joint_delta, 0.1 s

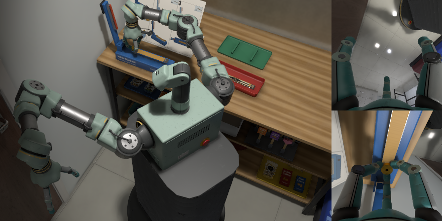R joints 96 20 -94 59 -121 112 81, 630 -158 875, 0 0 -100, -21 98 0, 21, tips 0 -18 147, 17 8 146, -16 10 147. L joints 116 31 45 124 10 125 58, 47 504 1051, 0 0 -100, 0 -100 0, 142, tips 0 82 147, 71 -41 147, -71 -41 147. Torso joints 242. Camera -587 496 2187, 49 -34 -80, -57 -82 1

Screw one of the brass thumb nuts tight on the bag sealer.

R484500539498454533823485t500517492i479491488m519486487 L501500500499500500500500
